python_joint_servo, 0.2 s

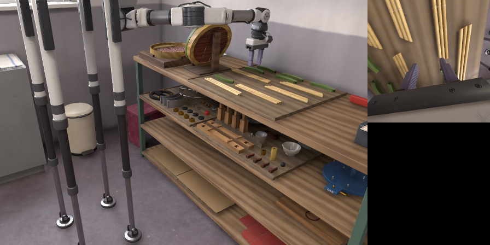R joints 70 96 -95 69 -81 87 89, 755 -362 959, 0 2 -100, -100 0 0, 50. Torso joints 678. Base. Camera -416 -1377 1365, 53 72 -44, 81 -58 2
arm.servo_j([1.219, 1.683, -1.666, 1.211, -1.416, 1.524, 1.551])
arm.gripper.move(0.050)
torso.move(0.678)
base.move(0.000, 0.000, 0.000)

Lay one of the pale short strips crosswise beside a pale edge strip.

arm.servo_j([1.158, 1.664, -1.679, 1.091, -1.430, 1.513, 1.492])
